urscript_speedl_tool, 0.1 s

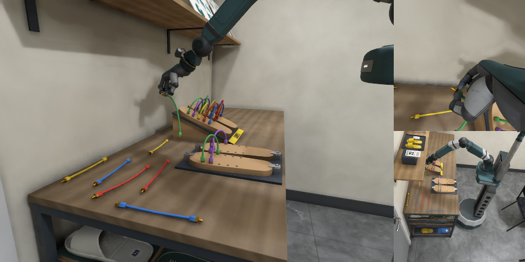R -124 95 914, -28 94 -20, -66 -3 75, 1, tips 19 34 106, 19 56 108, 6 45 64. Base. Camera 307, 0 25 97, 100 -1 0

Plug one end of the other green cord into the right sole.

speedl(in_tool([-0.081, -0.211, -0.063, 0.01, -0.27, -0.35]), a=5)
rq_move(254)
set_thumb([0.000, 0.000, 0.000])
set_index([0.000, 0.000, 0.000])
set_middle([0.000, 0.000, 0.000])
set_base([0.000, 0.000, 0.00])
